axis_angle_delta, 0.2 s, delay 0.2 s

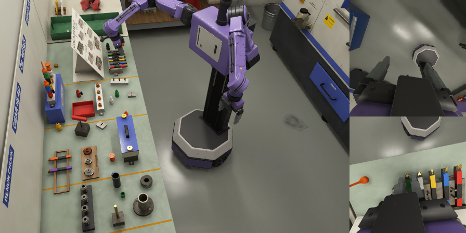R 432 -482 53, -24 11 -97, 42 91 0, 21. L 380 430 246, 0 0 -100, 0 -100 0, 94. Base. Camera 1230 973 1351, -43 -48 -76, -78 62 6

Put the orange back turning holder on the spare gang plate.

right position: 0.2 0.0 7.1; rotation: -0.01 -0.03 -1.00 1.5
base: 0.0 0.0 0.0
